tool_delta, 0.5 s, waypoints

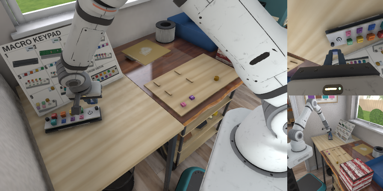R -221 503 495, -3 92 39, -100 0 -7, 17. Base. Camera 577, -3 70 72, 100 4 0

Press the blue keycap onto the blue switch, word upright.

R547594482491501482483 B500500500
